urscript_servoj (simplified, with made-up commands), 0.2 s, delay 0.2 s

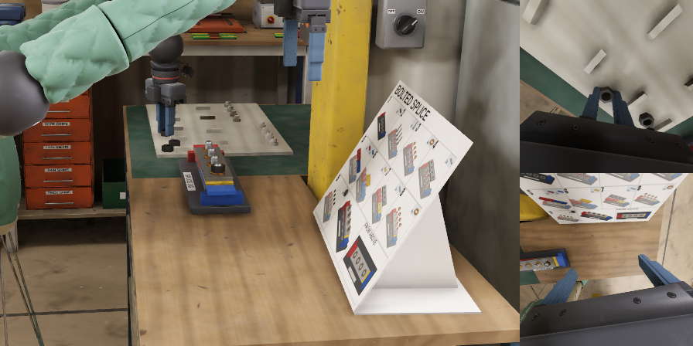R joints 161 73 -134 87 -74 116 -170, 604 -712 332, 0 0 -100, 0 -100 0, 110. L joints 110 42 -99 132 -77 83 113, 531 78 25, 0 1 -100, 42 -91 0, 23. Torso joints 478. Camera 164 -1978 581, 27 91 -30, 96 -28 3
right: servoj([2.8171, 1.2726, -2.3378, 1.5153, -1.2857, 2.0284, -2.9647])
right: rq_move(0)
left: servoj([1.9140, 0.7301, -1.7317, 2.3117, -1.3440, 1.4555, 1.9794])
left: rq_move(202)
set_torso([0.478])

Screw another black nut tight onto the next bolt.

right: servoj([2.8172, 1.2734, -2.3379, 1.5148, -1.2861, 2.0285, -2.9656])
left: servoj([1.9520, 0.6994, -1.6837, 2.2792, -1.2669, 1.4812, 2.0167])
left: rq_move(255)
